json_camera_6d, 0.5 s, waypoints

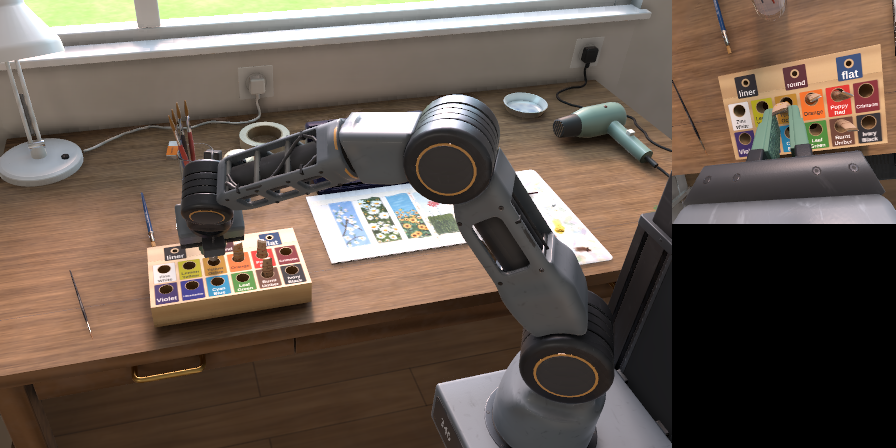R -199 26 1081, -15 36 92, 97 -14 21, 15. Base. Camera 794, 3 -79 -61
{"arm": {"position": [-0.199, 0.026, 1.081], "rotation": [-0.203, -0.923, 0.328, 0.968, -0.138, 0.210], "gripper": 0.015}, "base": [0.000, 0.000, 0.000]}

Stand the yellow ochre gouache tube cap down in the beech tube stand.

{"arm": {"position": [-0.198, 0.029, 1.085], "rotation": [-0.205, -0.922, 0.330, 0.968, -0.141, 0.207], "gripper": 0.000}, "base": [0.000, 0.000, 0.000]}
